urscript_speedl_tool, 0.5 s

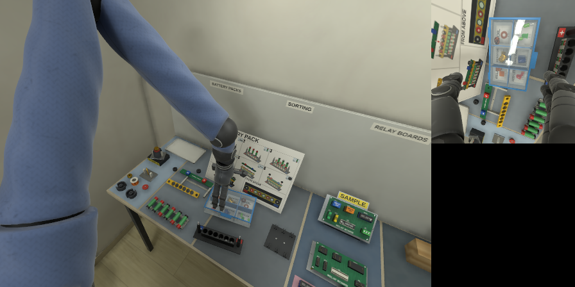R 48 693 528, 7 98 19, -34 20 -92, 152, tips 0 -92 177, 15 90 178, -15 90 178. Base. Camera 845, 1 65 76, 100 -1 0

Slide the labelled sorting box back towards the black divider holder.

speedl(in_tool([-0.037, 0.008, 0.082, -0.25, 0.00, 0.00]), a=5)
rq_move(0)
set_thumb([0.000, 0.002, 0.001])
set_index([0.000, 0.000, 0.000])
set_middle([0.000, 0.000, 0.000])
set_base([0.000, 0.000, 0.000])
